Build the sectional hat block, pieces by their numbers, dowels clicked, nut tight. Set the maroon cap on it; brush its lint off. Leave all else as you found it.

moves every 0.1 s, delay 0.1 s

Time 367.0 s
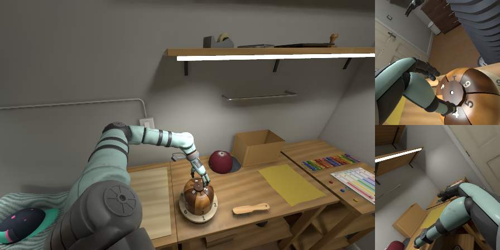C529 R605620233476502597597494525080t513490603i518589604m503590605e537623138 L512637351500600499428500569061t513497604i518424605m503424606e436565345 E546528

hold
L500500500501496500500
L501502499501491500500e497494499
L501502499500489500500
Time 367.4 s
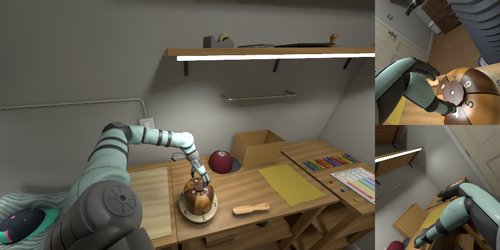C529 R605620233476502597597494524080t513490603i518589604m503590605e537623138 L512637351500600500426500568061t513497604i518424605m503424606e435565345 E546528

L500501499500488500500
L500502499500488500500
L500502499500488500500
L500502499500488500500
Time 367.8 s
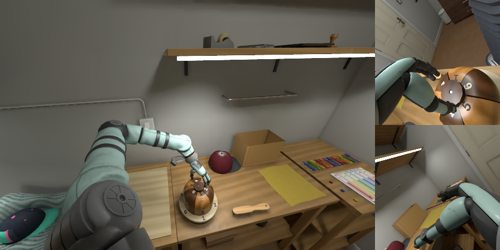C529 R605620233476502597597494525080t513490603i518589604m503590605e537623138 L513638351499600500415500553061t513497604i518424605m503424606e433563344 E546528

L500502499500488500500
L501502499500489500500
L501502499501489500500
L500502499501488499500
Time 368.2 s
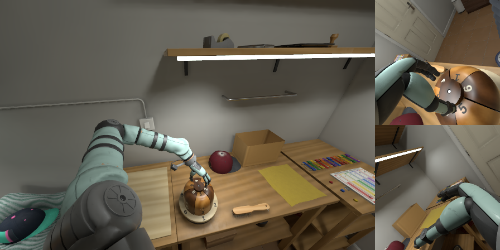C529 R605620233476502597597494525080t513490603i518589604m503590605e537623138 L513640351499600499407500537061t513497604i518424605m503424606e431562343 E546528

L500502499500488499500
L500502499500488500500
L500502500500488501500
L501502500500488500500
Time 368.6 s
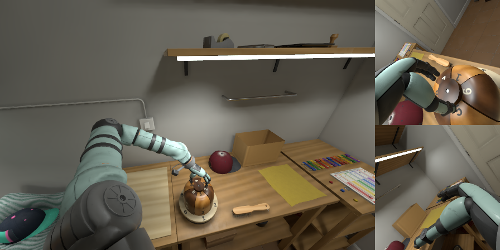C529 R605620233476502597597494525080t513490603i518589604m503590605e537623138 L513642351500600500402500519061t513497604i518424605m503424606e430560343 E546528

L501502499501489500500
L500504499501491500500
L500505499500493500500
L500507499500496500500
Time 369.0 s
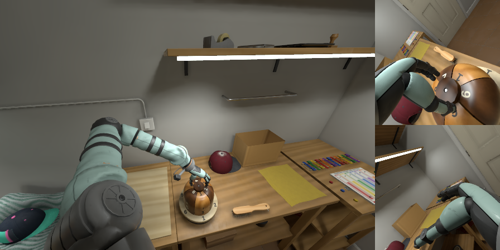C529 R605620233476502597597494524080t513490603i518589604m503590605e537623138 L513644351500600501400500502061t513497604i518424605m503424606e430560343 E546528

L500507500
L501504500
hold
L500499499
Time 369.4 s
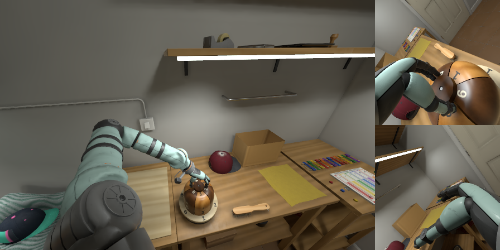C529 R605620233476502597597494524080t513490603i518589604m503590605e537623138 L513647351500600500400500499061t513497604i518424605m503424606e431562343 E546528

Lt500497500i500502500m500502500
Lt500495500i500504500m500505500
Lt500495500i500504500
L500498500t500495500i500504500m500505500
Lt500495500i500505500m500505500
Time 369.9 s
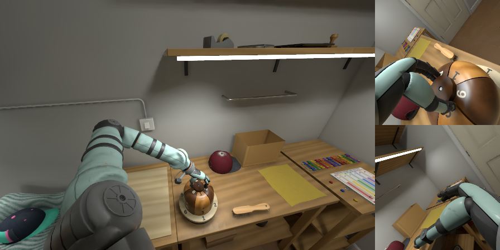C529 R605620233476502597597494524080t513490603i518589604m503590605e537623138 L513647351500600501400500499053t513494604i518427605m503428606e431562343 E546528

Lm500505500
Lt500501500i500505500m500506500
Lt500499500i500501500m500501499
Lt501481497i500511498m500506498
Lt503463490i500521495m500511496
Lt504453482i499529491m500516495
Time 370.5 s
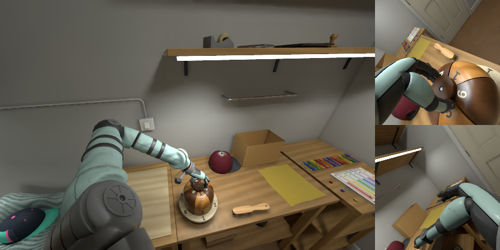C529 R605620233476502597597494524080t513490603i518589604m503590605e537623138 L513647351500600501400500499045t513490604i518433605m503432605e431562343 E546528

Lt504455483i499528492
Lt505454481i499531491m501518495
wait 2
L500498500500504500500
L500498500500509500500
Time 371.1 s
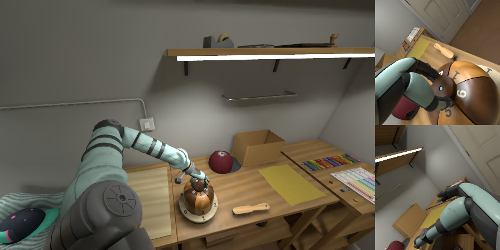C529 R605620233476502597597494525080t513490603i518589604m503590605e537623138 L513647351500600501400500500043t513488604i517433605m504433605e431562343 E546528

L500499500500513500500
L500499499500516500500
L500498498500515500500t499455481
L500498497500512500500
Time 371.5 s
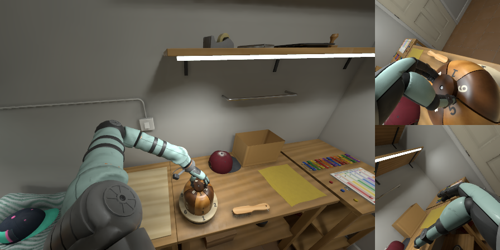C529 R605620233476502597597494525080t513490603i518589604m503590605e537622138 L513647351499600500402499520042t520488604i515432605m503434605e432563343 E546528

L499498497500507500500
Lt493455481i503532490m501515496
L499498497500502500500
Lt491455481
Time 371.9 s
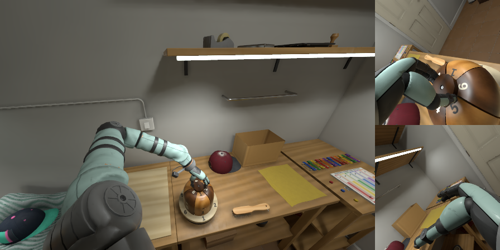C529 R605620232476502597597494525080t513490603i518589604m503590605e537623138 L513647351500600500404500526041t522488604i515432605m502435605e432564343 E546528

hold
L499498496500503500500t490455481
L499498496500506500500
L499498497500510500500t489455480m502515495
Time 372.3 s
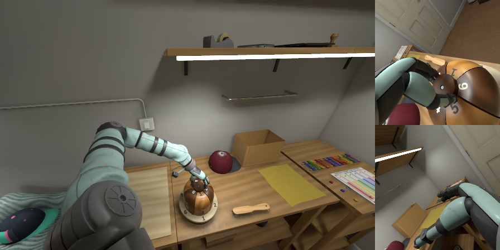C529 R605620232476502597597494525080t513490603i518589604m503590605e537623138 L513647351500600500404500527042t521488604i517432605m502435605e432564343 E546528

L499498497500512500500
L499498497500512500500t488455480e504501502
hold
hold
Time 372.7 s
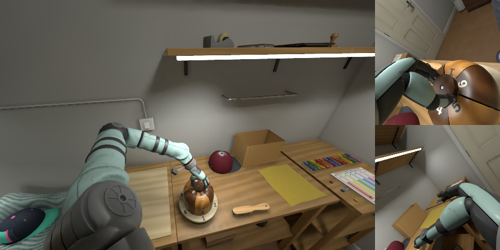C529 R605620232476502597597494524080t513490603i518589604m503590605e537622138 L513647351500600500408500539042t520488604i517432605m503435605e433565344 E546528

hold
Lt491475494i501517497m501508498
Lt501500500i500501500m500501500
Lt500501500i500499500m500499500
Lt500502500i501499500m500499500
Lt499501500i501498500m500498500
